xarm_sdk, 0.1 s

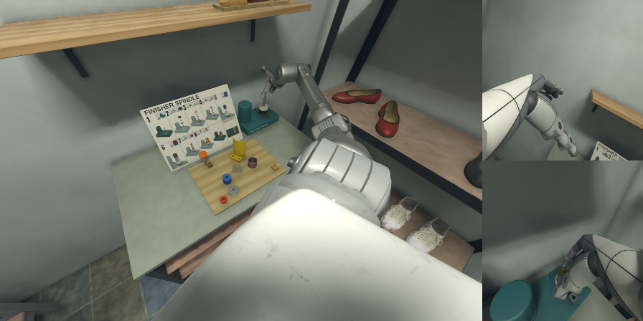R 530 -828 186, 45 15 -88, 29 -96 -1, 7, tips 17 33 122, 18 66 124, 7 48 68, -11 46 60. L 505 106 561, 48 -77 -43, -88 -42 -23, 104, tips 9 10 133, 25 -112 135, 6 -113 135, -11 -113 131. Base. Head -53 50. Camera 101 -64 672, 38 -51 -77, -80 -60 0
right.set_servo_cartesian([530.4, -828.0, 186.2, -179.1, -28.1, 16.4])
right.set_gripper_position(61)
right.move_thumb(16.9, 33.4, 121.7)
right.move_index(18.3, 66.4, 123.7)
right.move_middle(6.9, 47.9, 68.1)
right.move_ring(-10.8, 45.6, 60.3)
left.set_servo_cartesian([504.9, 106.2, 561.4, -152.1, -61.2, -89.2])
left.set_gripper_position(850)
left.move_thumb(8.8, 9.9, 133.1)
left.move_index(24.9, -112.5, 134.8)
left.move_middle(6.5, -112.5, 135.3)
left.move_ring(-11.4, -113.3, 131.3)
base.move(0.0, 0.0, 0.0)
head.move(-52.8, 50.4)

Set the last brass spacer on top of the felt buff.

right.set_servo_cartesian([534.2, -854.5, 182.3, -179.8, -27.8, 13.2])
right.set_gripper_position(0)
right.move_thumb(16.9, 39.3, 120.8)
right.move_index(19.3, 60.6, 121.6)
right.move_middle(6.9, 47.9, 68.0)
right.move_ring(-10.7, 44.8, 61.0)
left.set_servo_cartesian([504.7, 106.3, 561.5, -152.0, -61.2, -89.3])
base.move(0.1, -0.1, 0.0)
